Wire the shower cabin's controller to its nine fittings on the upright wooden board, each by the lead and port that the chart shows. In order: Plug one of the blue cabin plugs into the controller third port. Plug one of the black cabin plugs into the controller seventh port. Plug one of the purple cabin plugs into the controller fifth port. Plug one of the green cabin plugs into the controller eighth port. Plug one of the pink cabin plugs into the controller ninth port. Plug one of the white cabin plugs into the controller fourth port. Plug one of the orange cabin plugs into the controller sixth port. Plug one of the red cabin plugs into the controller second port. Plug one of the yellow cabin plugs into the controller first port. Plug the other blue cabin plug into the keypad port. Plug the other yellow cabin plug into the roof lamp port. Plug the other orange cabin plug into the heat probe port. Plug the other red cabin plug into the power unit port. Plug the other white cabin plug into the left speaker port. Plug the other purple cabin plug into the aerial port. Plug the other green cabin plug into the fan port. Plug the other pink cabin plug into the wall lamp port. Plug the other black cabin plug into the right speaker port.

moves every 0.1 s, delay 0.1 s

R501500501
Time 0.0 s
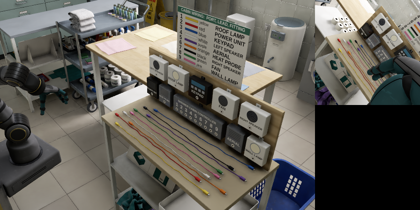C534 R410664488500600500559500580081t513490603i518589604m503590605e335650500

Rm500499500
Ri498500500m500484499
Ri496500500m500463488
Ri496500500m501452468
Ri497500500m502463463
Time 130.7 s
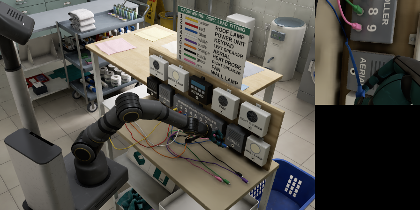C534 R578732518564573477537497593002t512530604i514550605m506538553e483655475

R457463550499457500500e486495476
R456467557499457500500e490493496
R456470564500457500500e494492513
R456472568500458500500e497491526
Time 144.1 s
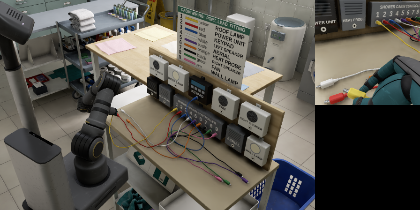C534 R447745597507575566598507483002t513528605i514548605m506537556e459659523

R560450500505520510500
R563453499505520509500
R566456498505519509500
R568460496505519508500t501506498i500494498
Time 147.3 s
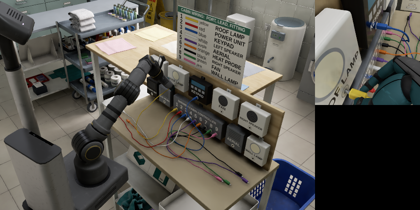C534 R524710603528570565560540431002t512529604i513549606m506537555e477663514

Rt503515495i503484493
R503499503500503501500t504524489i505475487
R504499504499505502500t505529485i506470483
R504499505499506502500t505529485
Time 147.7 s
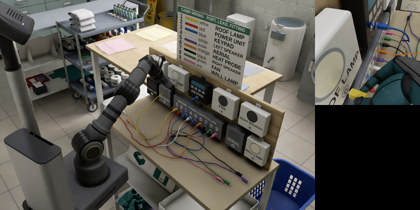C534 R524710604529570565559541430001t512530604i513548605m506538554e477665515

R504500505499505502500m500500499
hold
hold
R504501502500501500500
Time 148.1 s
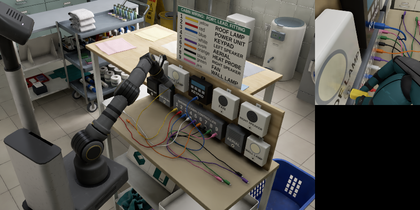C534 R524710604530572563554541427000t511531603i513549606m506538553e476667518

hold
hold
hold
R504500503500501500500t508527486
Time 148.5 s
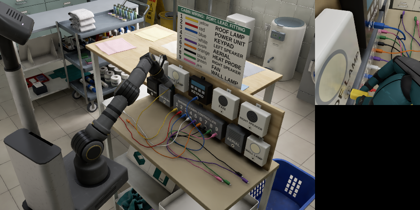C534 R524710604531572562553541426000t511531603i513549606m506538553e476667518

R505499505499502501500
R506499506499504501500
R507499508499504501500
R508500508499504501500
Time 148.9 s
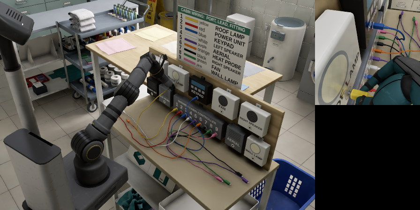C534 R525710605532573560551540424000t511531603i513549606m506538553e475669521

R508501507
hold
hold
Rt510526487i507469482
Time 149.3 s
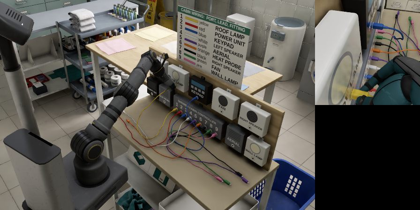C534 R525710606533574558548540422000t510532603i513549606m506538553e474672524

hold
Rt506526487i507468482
hold
R504501503t503514495i503483493
R500500500t501500500i500499500
R498500498t502499500i500501500
Rt502498500i500501500
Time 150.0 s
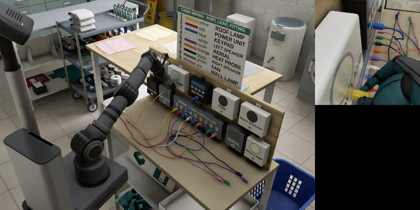C534 R525709606533574559548540422000t509532603i513550606m506538553e474672523

R499500498t501498500i500501499
Rt501498500i500502499
Rt500496500i499504499
hold
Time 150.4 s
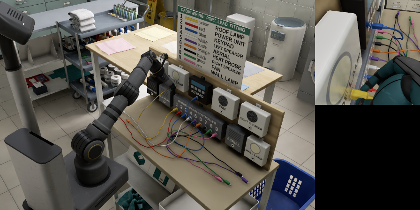C534 R525710605533574559549540422004t510528603i513553605m506538553e475670522

Rt501498500i500502500m500500502
Rt502499501m500499506
Rt502499501i500499500m500499504
R500500499m500498504
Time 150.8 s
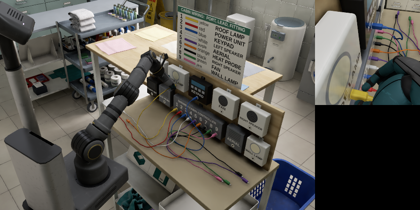C534 R525710605533574559549540422008t511525604i513556605m506537556e475670522

Rm500499503
Ri500499500m500499503
Rt501500500
Rm499500502
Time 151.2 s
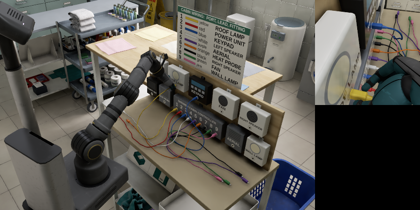C534 R525710605533574559549540422008t512525604i513555605m506536560e475670522

hold
R499498499
R495492493m500501501
R489486487500498499500
R479485483500490497500m500501501
R469489484500480495500
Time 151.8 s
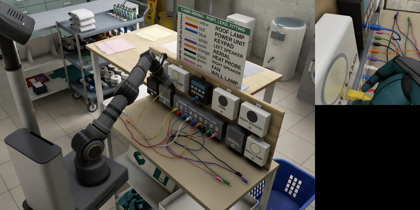C534 R523707603533574559550540423008t513525604i513554605m505536562e475665517

R461496488499471492500
R457502491499465490500
R455507494499461489500
R454510494499460489500e481473462
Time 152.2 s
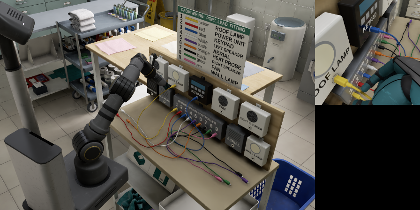C534 R513705599522571567571535439008t513525604i513554605m505536562e472655506

R454515493498460489500
R454520492498460489500
R455528491498459489500
R456536489499459489500
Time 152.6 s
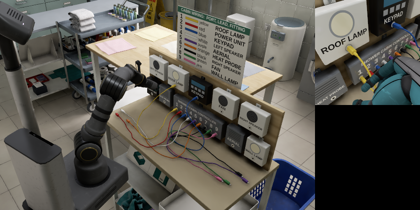C534 R495710597498570571596522481008t513525604i513554605m505536562e464645493

R456546487499459489500e491494491
R456556484498460489500e513504494
R455563483498459490500e542519494
R456565483498460490500e562535495
